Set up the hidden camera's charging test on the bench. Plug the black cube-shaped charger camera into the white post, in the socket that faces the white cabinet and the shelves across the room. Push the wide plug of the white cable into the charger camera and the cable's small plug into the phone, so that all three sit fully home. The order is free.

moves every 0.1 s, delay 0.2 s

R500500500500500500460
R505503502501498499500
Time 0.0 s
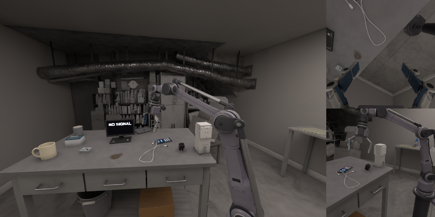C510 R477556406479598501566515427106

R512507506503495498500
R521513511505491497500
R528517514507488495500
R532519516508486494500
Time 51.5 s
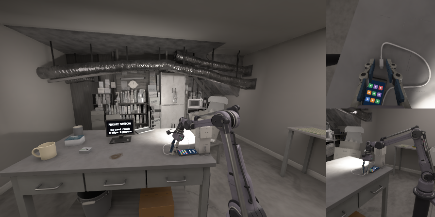C510 R515610433467593487463500593026

hold
hold
R501499499500502500500
R502499499500505500500
R504499498500508500500
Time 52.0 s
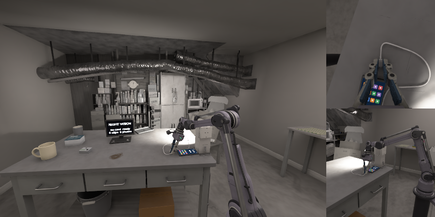C510 R515610433467593487463500593010

R505499497500511500500
R505500497500511500500
R505500498500509500500
R505500500500505500500
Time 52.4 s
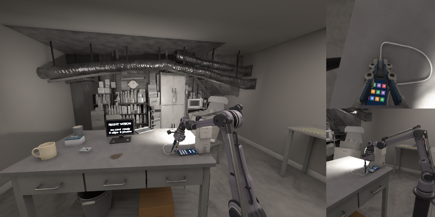C510 R516610432466593491474500596010

R506500501500502500500
R506500501
R506500500
R504500500
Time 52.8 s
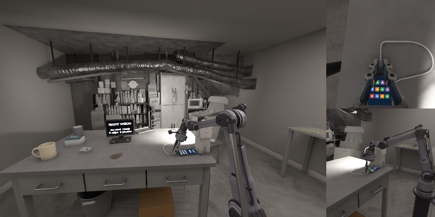C510 R519610432465593494482500598010

R502500501
hold
hold
hold
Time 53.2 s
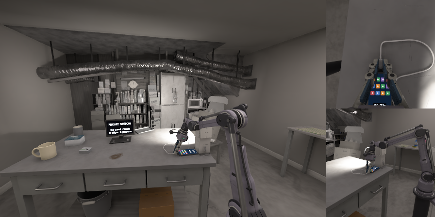C510 R520610432465593494482500598010

hold
hold
R501500499
R502500499
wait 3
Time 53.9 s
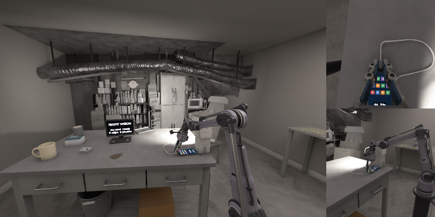C510 R521610432465593494482500598010

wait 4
R502499501
R503499501
R504500501
R504500501
R505500501
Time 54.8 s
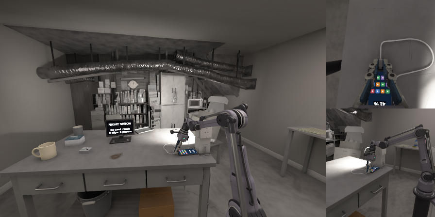C510 R522610433465593494482500598010

R506500501
R506500501
R507500501
R508500501
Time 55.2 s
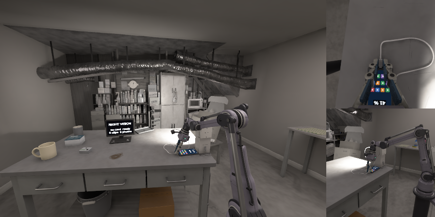C510 R523610433464593494482500598010

R508500501
R500500500500500499500
hold
hold
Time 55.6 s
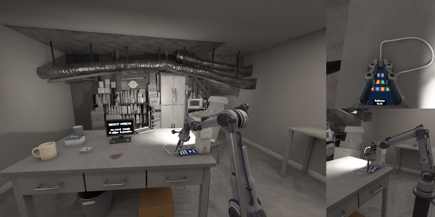C510 R524610433463593494482500598010

hold
hold
hold
R501500500500500499521
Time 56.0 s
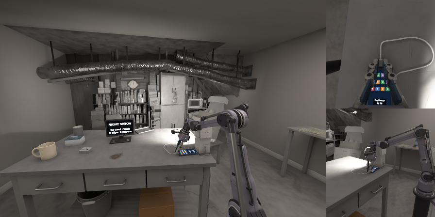C510 R523610433464593494482500598010

hold
hold
R501500500
hold
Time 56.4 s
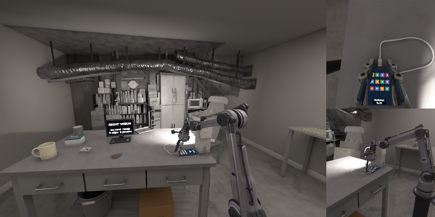C510 R523610433465593494482500598031

hold
R500491500500500499540
R500484500500500498540
R505487499501500492540
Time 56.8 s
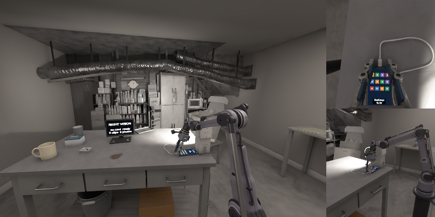C510 R523609433465593494482500598032

R511494499503500486540
R514498499504500482521
R515500498503500481500
R515501498503500481500
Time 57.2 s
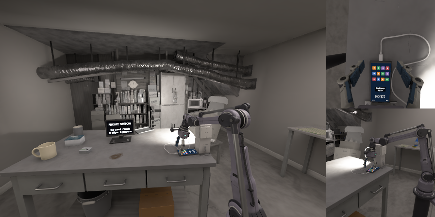C510 R527605433479598496482500598088

R515501499503500481500
R515501499503500481500
R515501499504500481500
R516501498504500481500
